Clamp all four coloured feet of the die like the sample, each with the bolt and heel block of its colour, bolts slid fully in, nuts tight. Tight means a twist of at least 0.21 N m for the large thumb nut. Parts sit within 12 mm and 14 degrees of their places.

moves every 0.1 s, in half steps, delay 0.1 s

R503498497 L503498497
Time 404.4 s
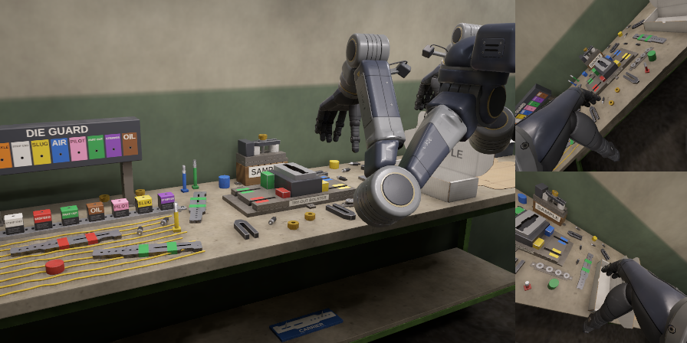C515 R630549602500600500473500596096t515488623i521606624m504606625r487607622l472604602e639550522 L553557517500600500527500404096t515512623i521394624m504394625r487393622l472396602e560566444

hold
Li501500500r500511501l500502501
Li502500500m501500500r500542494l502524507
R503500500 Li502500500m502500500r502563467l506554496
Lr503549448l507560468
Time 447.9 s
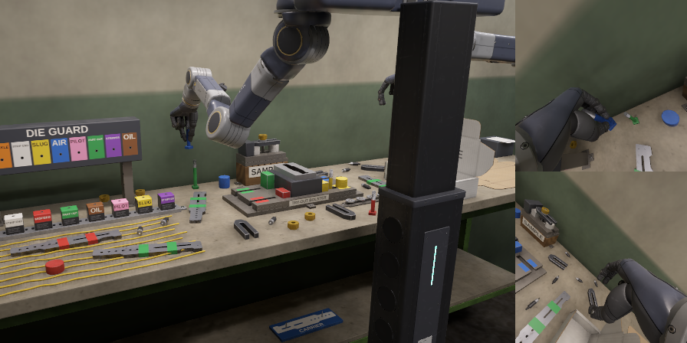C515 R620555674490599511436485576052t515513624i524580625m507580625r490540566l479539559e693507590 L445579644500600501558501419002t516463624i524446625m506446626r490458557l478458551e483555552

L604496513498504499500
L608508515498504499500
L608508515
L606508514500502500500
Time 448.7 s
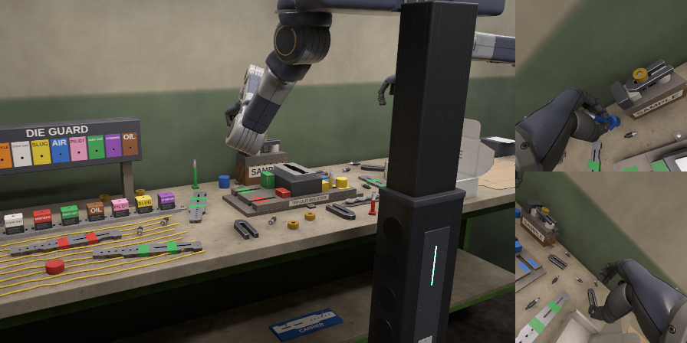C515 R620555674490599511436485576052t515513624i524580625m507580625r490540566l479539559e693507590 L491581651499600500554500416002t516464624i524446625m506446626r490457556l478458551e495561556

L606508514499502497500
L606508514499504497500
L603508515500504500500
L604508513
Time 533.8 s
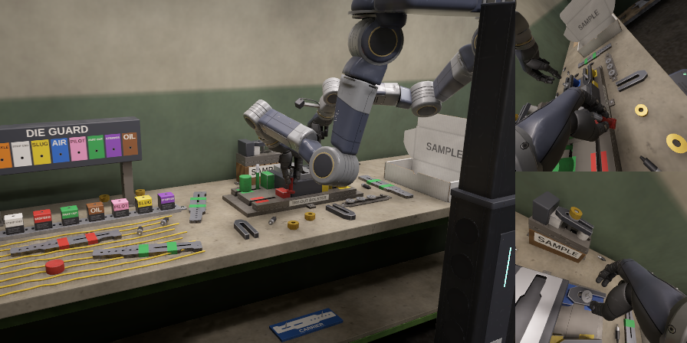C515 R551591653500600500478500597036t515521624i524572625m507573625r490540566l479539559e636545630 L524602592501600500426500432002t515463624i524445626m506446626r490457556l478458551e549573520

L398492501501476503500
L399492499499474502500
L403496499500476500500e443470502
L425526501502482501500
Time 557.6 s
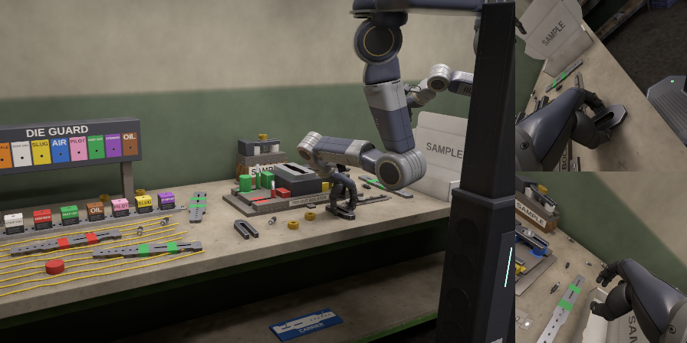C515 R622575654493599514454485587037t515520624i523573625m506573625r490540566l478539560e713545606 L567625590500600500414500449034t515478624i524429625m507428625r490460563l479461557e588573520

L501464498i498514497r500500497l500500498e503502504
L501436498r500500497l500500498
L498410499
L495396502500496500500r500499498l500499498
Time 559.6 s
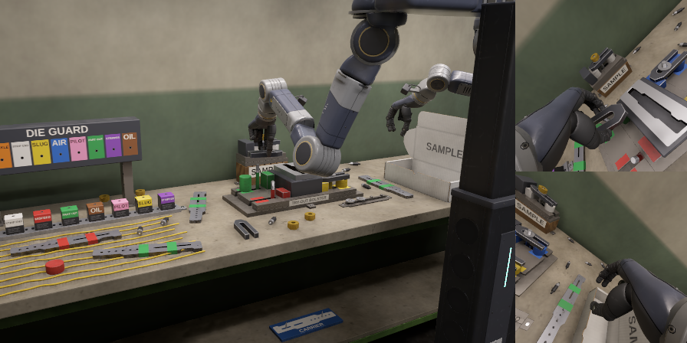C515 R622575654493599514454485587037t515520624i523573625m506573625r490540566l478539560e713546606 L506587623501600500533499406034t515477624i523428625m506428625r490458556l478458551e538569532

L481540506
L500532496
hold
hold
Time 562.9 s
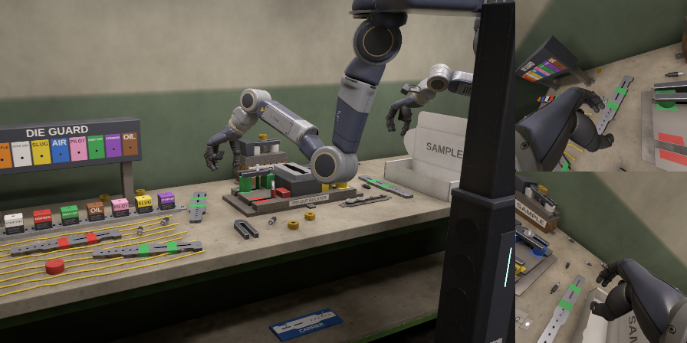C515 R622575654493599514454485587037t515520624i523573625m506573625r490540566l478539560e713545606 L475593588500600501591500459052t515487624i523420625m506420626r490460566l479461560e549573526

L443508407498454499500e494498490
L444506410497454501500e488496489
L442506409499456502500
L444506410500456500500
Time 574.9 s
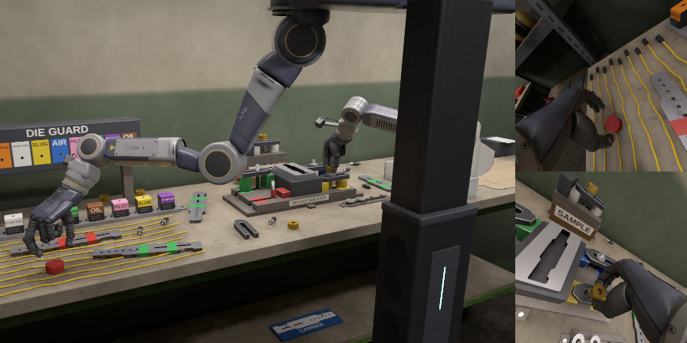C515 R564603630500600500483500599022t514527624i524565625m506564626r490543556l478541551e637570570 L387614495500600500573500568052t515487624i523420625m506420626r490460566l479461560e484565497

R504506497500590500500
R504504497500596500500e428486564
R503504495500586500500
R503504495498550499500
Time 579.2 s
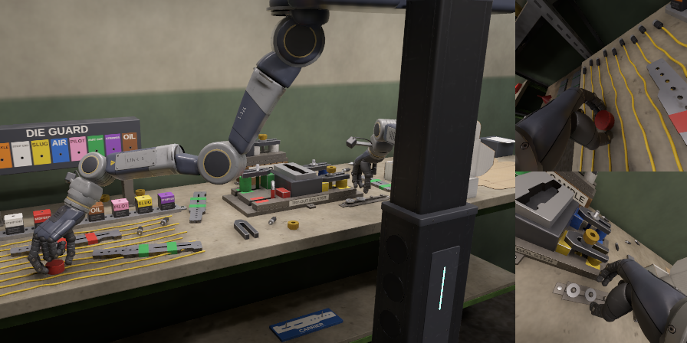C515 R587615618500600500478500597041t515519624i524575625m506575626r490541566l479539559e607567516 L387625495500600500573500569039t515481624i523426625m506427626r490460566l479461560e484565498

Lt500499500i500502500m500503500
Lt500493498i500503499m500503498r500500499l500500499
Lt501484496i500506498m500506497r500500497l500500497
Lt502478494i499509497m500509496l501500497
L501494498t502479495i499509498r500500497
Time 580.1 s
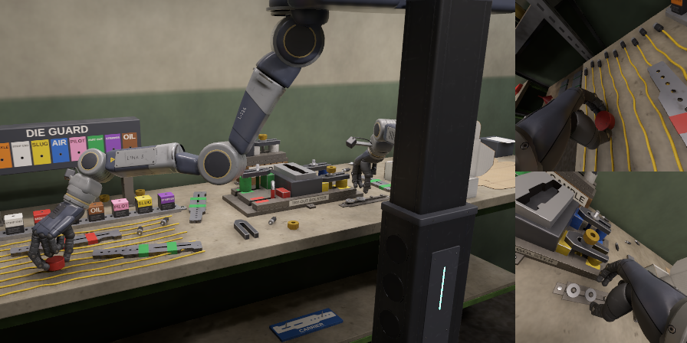C515 R587615618500600500478500597041t515519624i524575625m506575626r490541566l479539559e607567516 L387621495500600500573500569032t515477624i524430625m506430625r490460561l479460555e485565498

L549450541500510500500r500499497l500500498
L572478562500514500500e558528501
L585492571500516500500l500499498
L585492571500516500500r499499498
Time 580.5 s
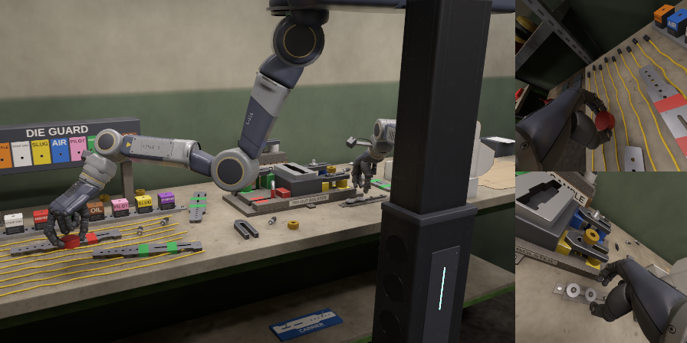C515 R587615618500600500478500597041t515519624i524575625m506575626r490541566l479539559e607567516 L394612501500600500576500565032t515477624i524430625m507430625r490459558l479460553e493569498

L585494571501516498500
L583494570501516498500
L583494570500516500500r500498499l500499499
L583494570500516500500
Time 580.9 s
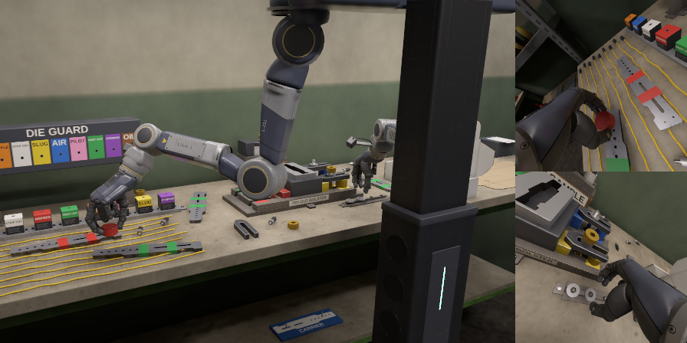C515 R587615618500600500478500597041t515519624i524575625m506575626r490541566l479539559e607567516 L414611519500600500584500554032t515477624i524430625m507430625r490458556l478459551e508574500

L583492570500516500500
L583492570500516500500
L585494571501514498500
L583494570501514498500
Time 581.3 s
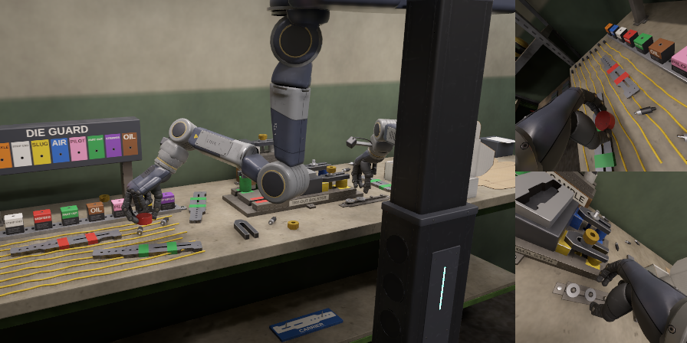C515 R587615618500600500478500597041t515519624i524575625m506575626r490541566l479539559e607567516 L432610534499600499590501543032t515477624i524430625m507430625r490457556l478458551e519575500

L583494570500516500500
L581494569500516500500
L583494570501516498500
L583492570501516498500
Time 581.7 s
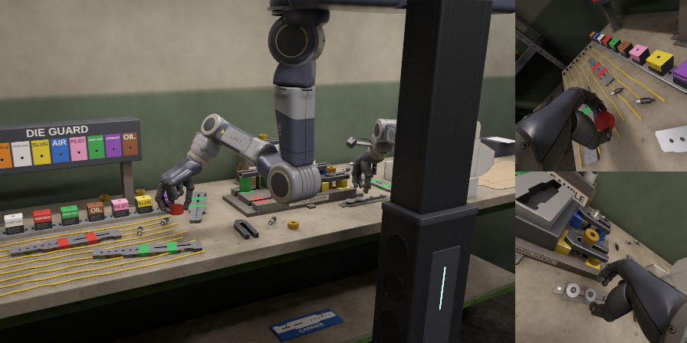C515 R587615618500600500478500597041t515519624i524575625m506575626r490541566l479539559e607567516 L450609550499600499594501533032t515477624i524430625m507430625r490457555l478458551e524576499

L583492570500516500500
L581492569500516500500
L581494569501516498500
L581494569501516498500e449496528
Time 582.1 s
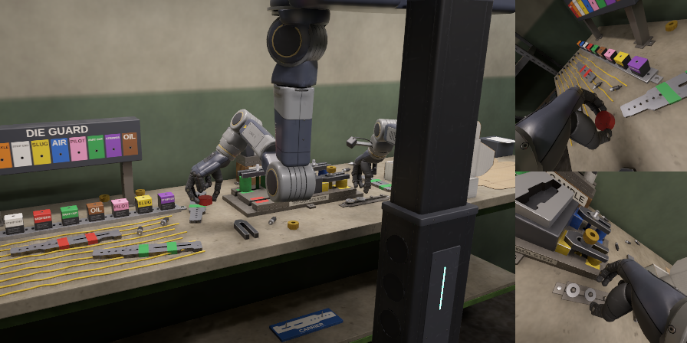C515 R587615618500600500478500597041t515519624i524575625m506575626r490541566l479539559e607567516 L468607566499600499598501521032t515477624i524430625m507430625r490457556l478458551e520576500

L581494569500516500500
L581494569500514500500
L583492570501516498500
L581492569501516498500
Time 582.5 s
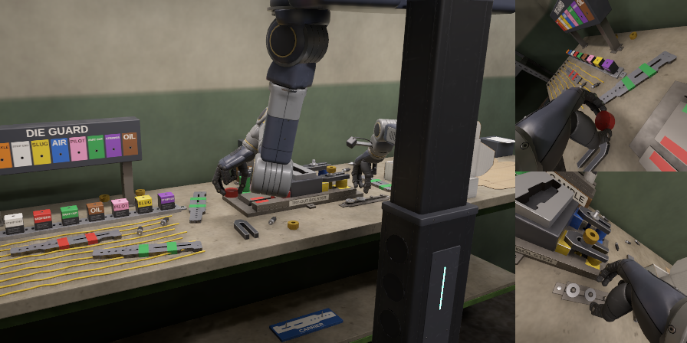C515 R587615618500600500478500597041t515519624i524575625m506575626r490541566l479539559e607567516 L483607579499600499599501511032t515477624i524430625m507430625r490457556l478458551e509574508

L581498569501516498500
L575506564501514498500
L546526537
L517540511501504498500
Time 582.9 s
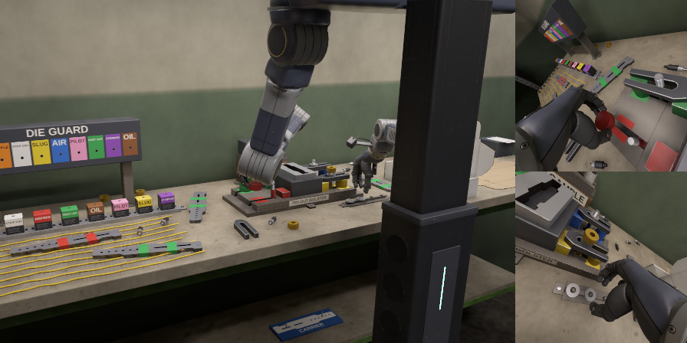C515 R587615618500600500478500597041t515519624i524575625m506575626r490541566l479539559e607567516 L502607597499600500600501498032t515477624i524430625m507430625r490457556l478458551e505570523

L501530498
Lt503480495i498511498
hold
hold
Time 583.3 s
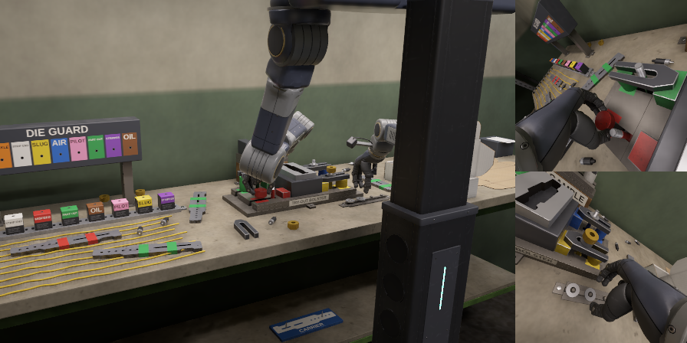C515 R587615618500600500478500597041t515519624i524575625m506575626r490541566l479539559e607566516 L504613598500600500600500496032t516477624i524430625m507430625r490457556l478458551e506570524

hold
L501498498
hold
L499498497
hold
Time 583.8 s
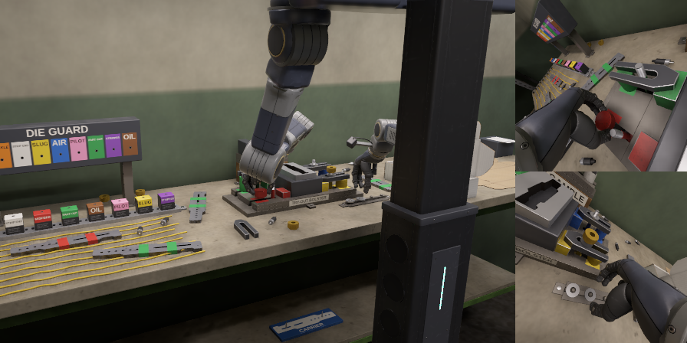C515 R587615618500600500478500597041t515519624i524575625m506575626r490541566l479539559e607567516 L504613599500600500600500496032t517478624i524430625m507430625r490457555l478458551e506570524

hold
hold
L497504496505500498500
L496510495511500497500
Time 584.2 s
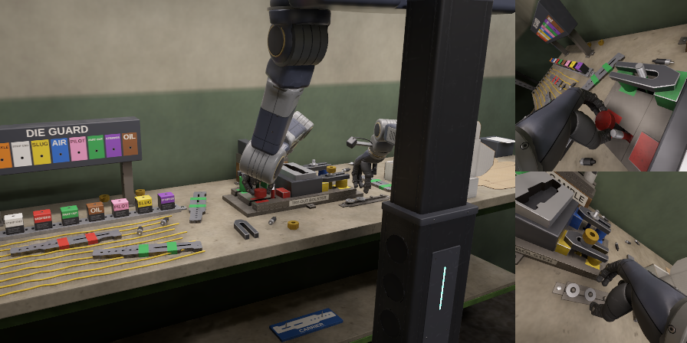C515 R587615618500600500478500597041t515519624i524575625m506575626r490541566l479539559e607567516 L504613599500600500600500496032t517478624i524430625m507430625r490457555l478458551e506570524

L497512496
L501510498503500499500
L501506498
L501502498
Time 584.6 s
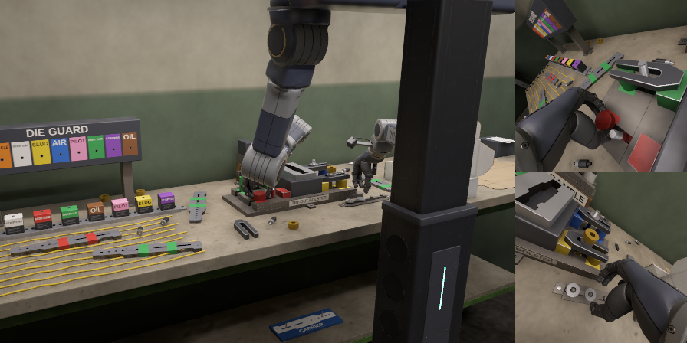C515 R587615618500600500478500597041t515519624i524575625m506575626r490541566l479539559e607566516 L504616598502600505600498496032t517478624i524430625m507430625r490457556l478458551e507571520

hold
Lt501480495i498511497
R501496498
R501482498
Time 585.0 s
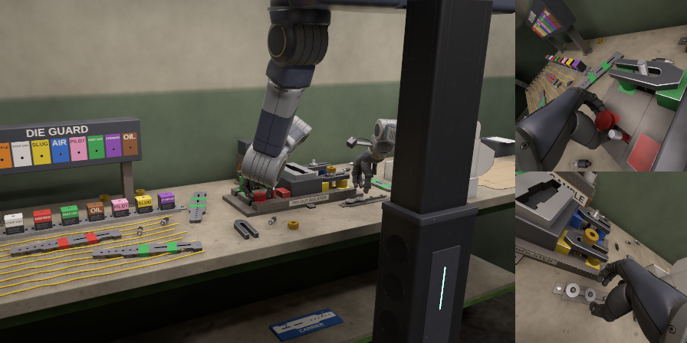C515 R587615618500600500478500597041t515519624i524575625m506575626r490541566l479539559e607567516 L504616598502600505600498496032t516478624i523430625m506430625r490457555l478458551e507572520

R501464498
R501448498
R501440498
R501448498
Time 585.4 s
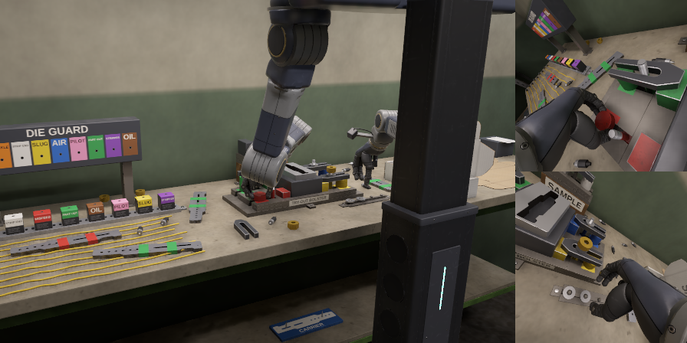C515 R587608618499600500478500598041t515519624i524575625m506575626r490541566l479539559e608567516 L504616598502600505600498496032t516478624i523430625m506430625r490457555l478458551e507572520

R501464498
R499480497
hold
hold
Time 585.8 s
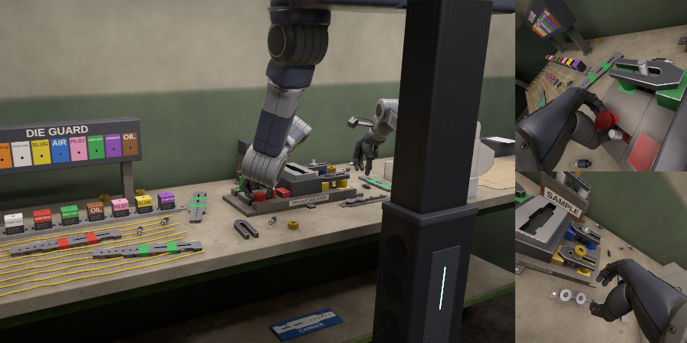C515 R587600618499600500478500598041t515519624i524575625m506575626r490541566l479539559e609568518 L504616598502600505600498496032t516478624i523430625m506430625r490457555l478458551e507572520

Lt500480495
hold
hold
R500498500
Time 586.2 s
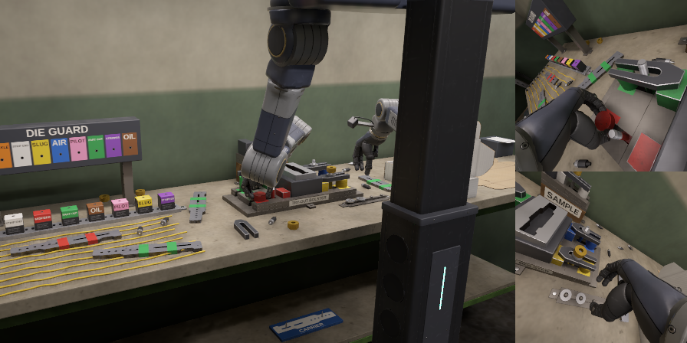C515 R587600618500600500478500597041t515519624i524575625m506575626r490541566l479539559e609568519 L504616598502600505600498496032t515478624i523430625m506430625r490457556l478458551e507572520

R494496503502498501500e495502506
R485492508504496502500e496504512
R475486514505492503500e501510521
R465478520506490505500e505514530 Le492498503
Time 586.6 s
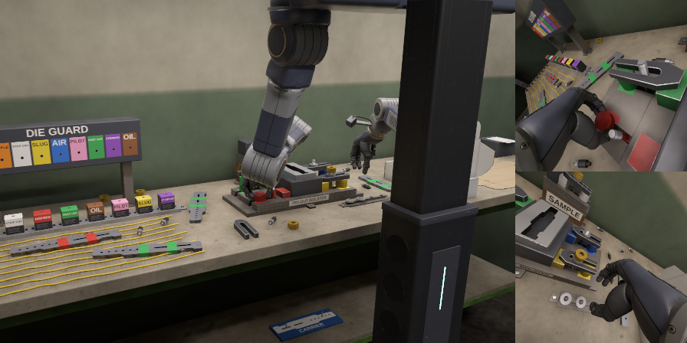C515 R585599619499600502476498597041t515519624i524575625m506575626r490541566l479539559e608568520 L504616598502600505600498496032t515478624i523430625m506430625r490457556l478458551e507572520

R454472523508488506500e508514536
R447470524511484506500e512516542
R442468524511482506500e515518549
R439466522512478504500e521516556
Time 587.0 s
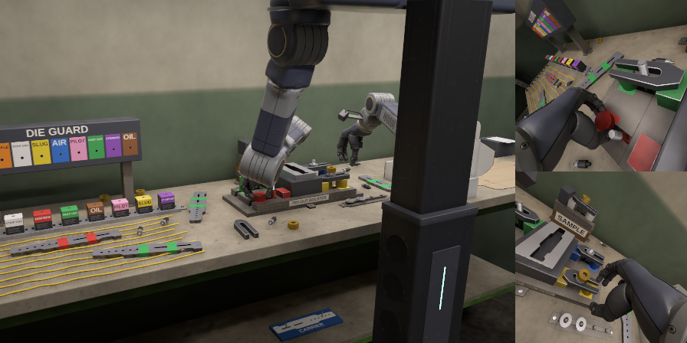C515 R574593625495600508466491593041t515519624i524575625m506575626r490541566l479539559e610572527 L503616598502600505600498496032t515478624i523430625m506430625r490457556l478458551e506571520

R437466517511476501500e525514560
R439472509510474498500e530512563
R448474505511478497500e536510566
R462470503507488499500e545506570
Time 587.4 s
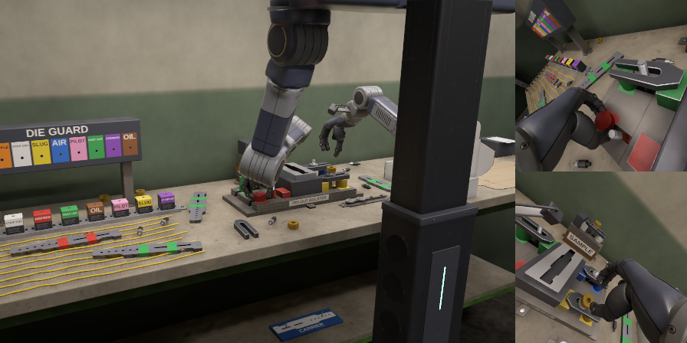C515 R560587629493599514449484585041t515519624i524575625m506575626r490541566l479539559e615575540 L504616598502600505600498496032t515478624i523430625m506430625r490457556l478458551e506571520

R483466502504500502500e553498575
R502464501502508505500e564492576
R519470498499514506500e573484572
R534480495496518507500e581476565
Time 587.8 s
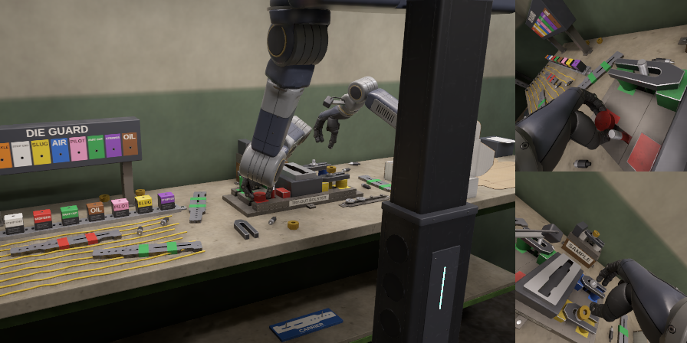C515 R558580630492598517451481585041t515519624i524575625m506575626r490541566l479539559e626575556 L504616598502600505600498496032t515478624i523430625m506430625r490457556l478458551e506571520

R544492489493520505500e584468555
R550506481490520502500e582462545 Lt503479495
R555514477489520499500e577458533
R559522474487520495500e571456523
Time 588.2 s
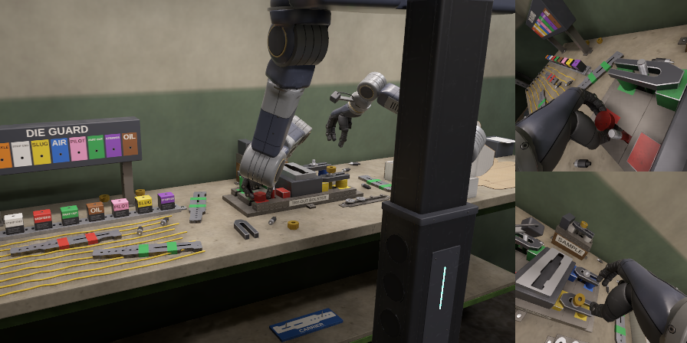C515 R567579627492599513464485592041t515519624i524575625m506575626r490541566l479539559e644568568 L504616598502600505600498496032t515478624i523430625m506430625r490457556l478458551e506571520

R559524472488520494500e561458516
R556524470488520494500e556462509
R553522471489518494500e546466503
R544518476491514495500e536470501
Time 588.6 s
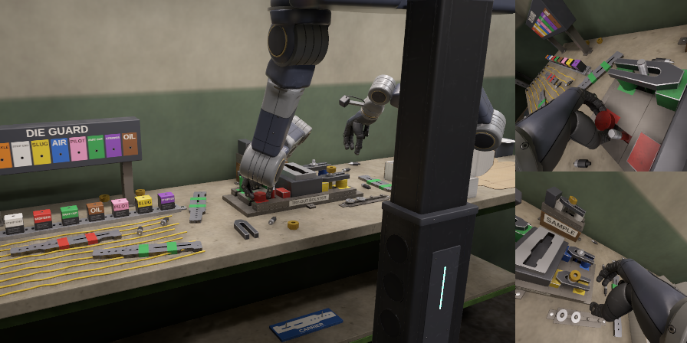C515 R579584622496600506477494597041t515519624i524575625m506575626r490541566l479539559e659559571 L504616598502600505600498496032t516478624i523430625m506430625r490457555l478458551e506571520

R535514480491512495500e524478501
R523508485495508497500e512484502
R511504492e504492500
Re500498500
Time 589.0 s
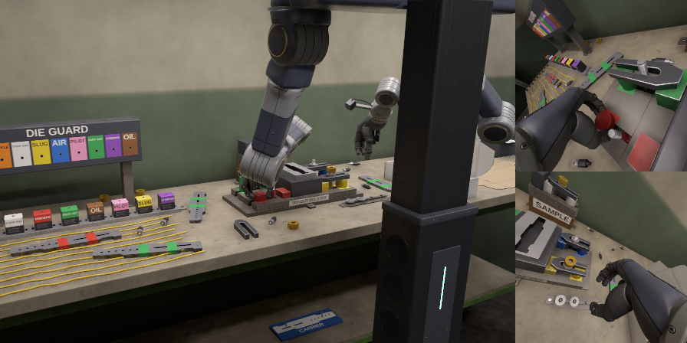C515 R587587618499600500486500599041t515519624i524575625m506575626r490541566l479539559e666554571 L504616598502600505600498496032t516478624i523430625m506430625r490457555l478458551e506571520

R499498497498500499500
hold
hold
R497520496503500499500t500502500i500499500m500498499 Lt500488498i500506499m500505499
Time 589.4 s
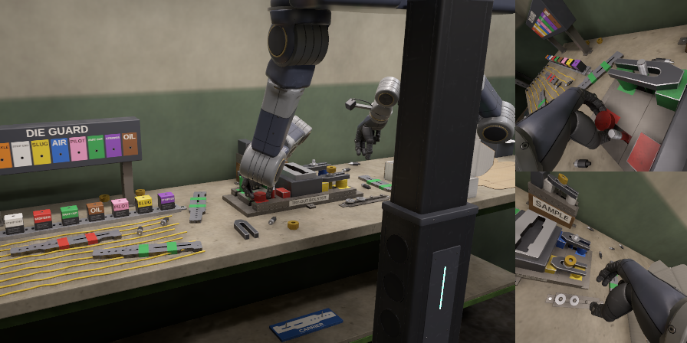C515 R587588618500600499486501599041t515519624i524575625m506575626r490541566l479539559e666554571 L504616598502600505600498496032t516478624i523430625m506430625r490457556l478458551e506571520

R497544494t500507499i499497500m500496499r500500499l500500499 L499500497500498500500t500499500i500501500m500501500
R498564495t500503500i500499500m500498500r500499500l500499500e512482511 L499500497500500500500t500501500i500499500m500499500
R499576497t500507499i499496500m500496500r500500498l500500499e512480520 Lt500502500i499497500m500497500
R501580498t500498500i500499500m500501500r500500501l500500501e505488516 Lt500503500i499496500m500496500
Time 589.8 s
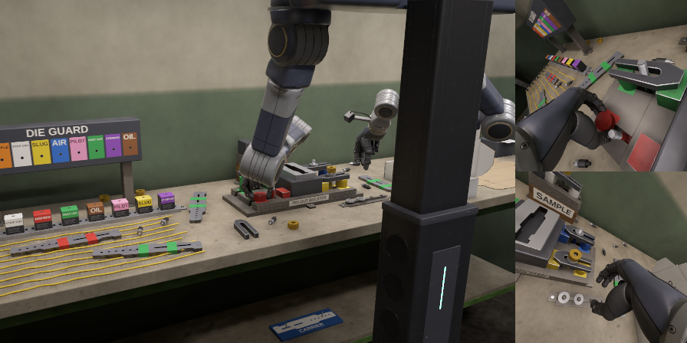C515 R587598618500600500486500599034t515523624i524573625m506572625r490540566l478539559e667552571 L504616598502600504600498497036t516480624i524429625m506429625r490457555l478458551e506571520

R499576497r500500501e501490521 L501494498t500506500i500493500m500492500r500501502l500501501
R499560497t500496501i500501500e497492519 L499474497t500506500i501493500m500492500r500502504l500501503
R499542497i500501500 L499454493500498500500r500503505l501502506
R499522497 L492456469500490500500m500498500r500501506
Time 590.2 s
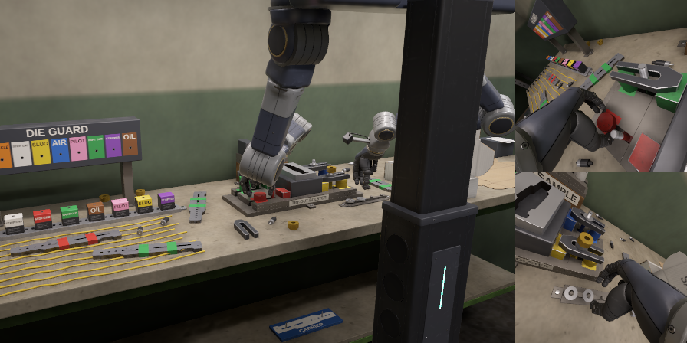C515 R587612618500600500486500599036t515522624i523572625m506573625r490540566l478539560e667550575 L504614598502600505600498496048t515485624i523422626m506422625r490458557l478459552e506571520

L486474441500484500500i500499500l500500502
L480496417497478501500r500499503l500500502
L478512408496474503500r500500502
L476520407496472503500r500500502
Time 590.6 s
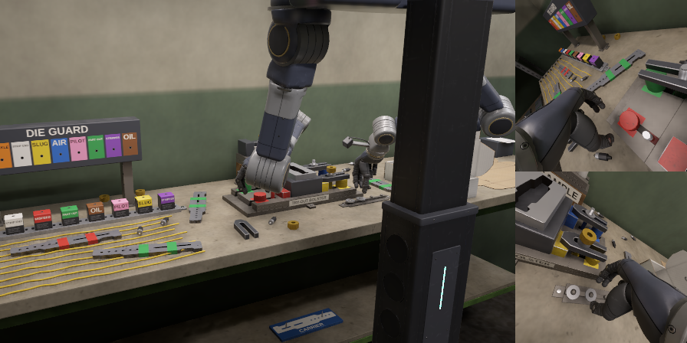C515 R587615618500600500486500599037t515521625i523573625m506573625r490540566l478539560e667550575 L500609585501600504600498510052t515487624i524420625m506420625r490459564l478460557e509573513

R501498498 L476520407496472500500l500500502
L478520408496474500500r500501501
L480518413496474503500r500501501l501500501
L483514428496480503500
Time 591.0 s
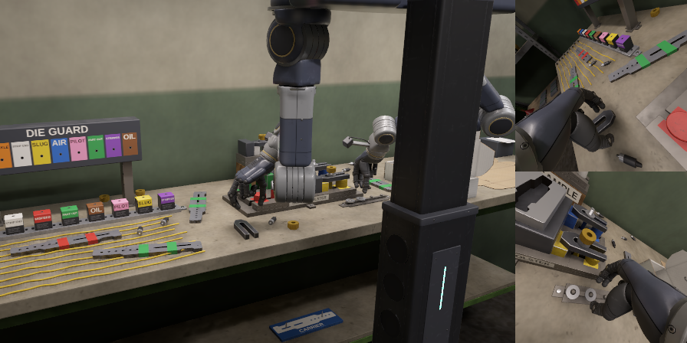C515 R587615618500600500486500599037t515521625i523573625m506573625r490540566l478539560e667550575 L496613568501600502596499527052t515487624i524420625m506420625r490459565l478461559e523575497

L486510448497486501500
L492506471
L497502489500496500500
hold
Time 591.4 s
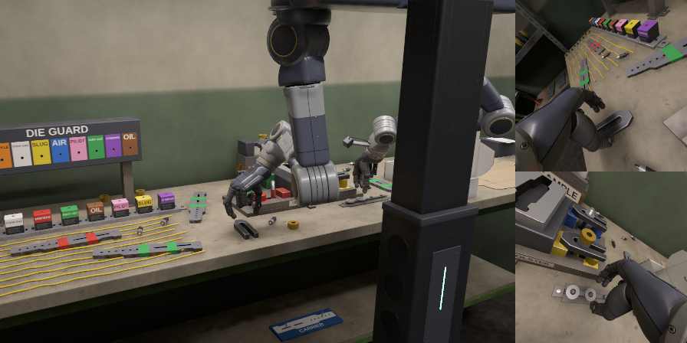C515 R587615618500600500486500599037t515521625i523573625m506573625r490540566l478539560e667550575 L493615556500600500592500538052t515487624i524420625m506420625r490460566l479461559e533574490

hold
L501500498
hold
R497498496
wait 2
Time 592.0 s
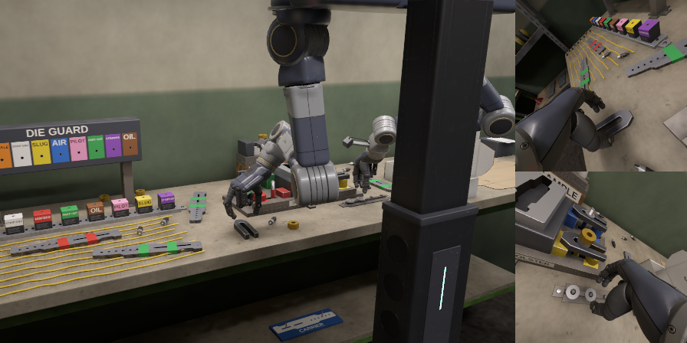C515 R587615618500600500486500599037t515521625i523573625m506573625r490540566l478539560e667550575 L493615556500600500592500539052t515487624i524420625m506420625r490460566l479461559e533574490

hold
R502520496
R504540497
R503544499
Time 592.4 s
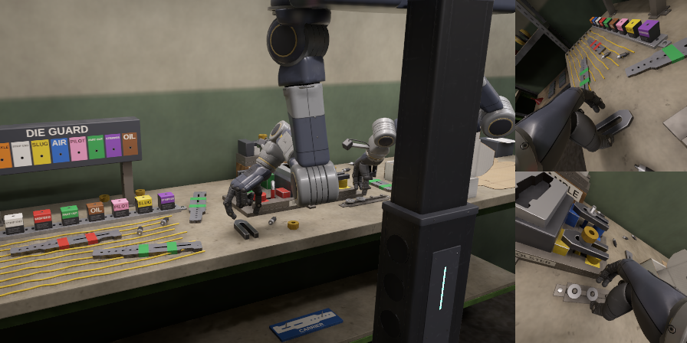C515 R587618617500600500486500599037t515521625i523573625m506573625r490540566l478539560e667551574 L493615556500600500592500539052t515487624i524420625m506420625r490460566l479461559e533574490

R501536498
R499520497
hold
hold
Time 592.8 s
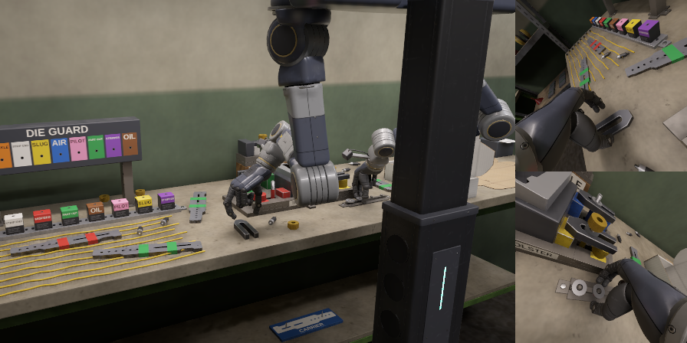C515 R587625617500600500486500599037t515521625i523573625m506573625r490540566l478539560e665552574 L493615556500600500592500539052t515487624i524420625m506420625r490460566l479461559e533574490

hold
Rt500506500i500496500m500496500
hold
Rt500505500i500496500m500496500
Rt500505500i500496500m500496500
Rt500505500i500496500m500496500
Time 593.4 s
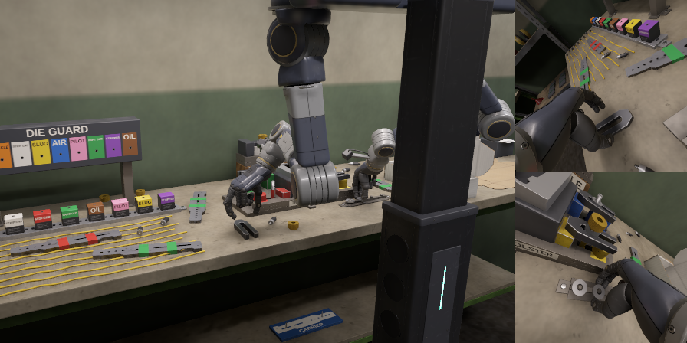C515 R587625617500600500486500599027t515526625i523569625m506569625r490540566l478539560e665552574 L493615556500600500592500539052t515487624i524420625m506420625r490460566l479461559e533574490

Rt500502500i500498500m500501500
Rt500505498m500498499r500500499l501500499
Rt501510497i499496499m500495498r500500497l501500497
hold
